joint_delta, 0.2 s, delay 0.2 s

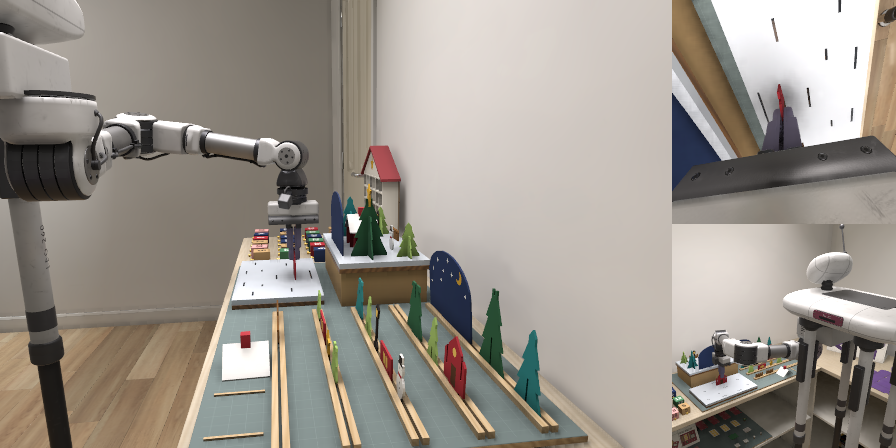R joints -91 99 96 112 84 81 70, 615 264 82, 0 0 -100, -100 0 0, 2. Torso joints 642. Base. Camera 571 -772 334, 13 98 -17, 99 -14 -1

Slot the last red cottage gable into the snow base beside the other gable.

R500500500500500500500525
